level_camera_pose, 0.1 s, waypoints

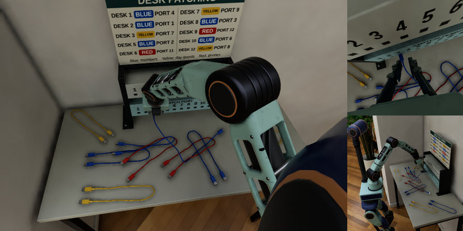R -67 695 599, -6 90 42, 99 2 10, 24. Base. Camera 820, 1 77 64, 100 -2 0
R483674400494590542599502510024 B500500500

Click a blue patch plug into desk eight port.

R489671398496591541600504502024
